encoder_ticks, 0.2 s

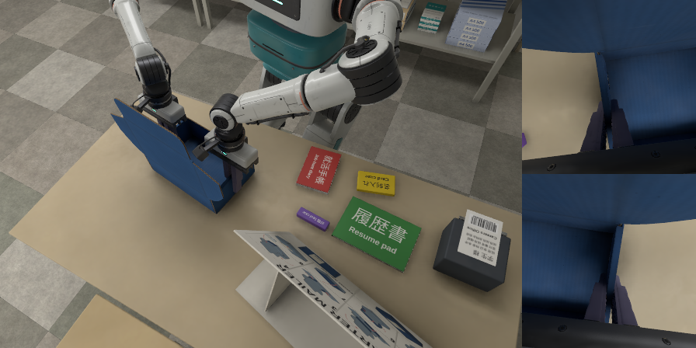R joints 93 21 -108 90 -92 70 -117, 497 -73 29, 10 1 -99, 12 -99 0, 9. L joints 107 32 -127 104 -87 58 -105, 470 165 31, 11 1 -99, 13 -99 0, 9. Torso joints 340. Base. Camera 737 596 823, -36 -42 -83, -70 71 -6
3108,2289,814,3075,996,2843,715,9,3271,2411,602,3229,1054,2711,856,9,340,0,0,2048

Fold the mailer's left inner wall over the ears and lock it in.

3095,2232,824,3002,1010,2844,659,0,3253,2464,624,3241,1026,2739,871,0,341,0,0,2048
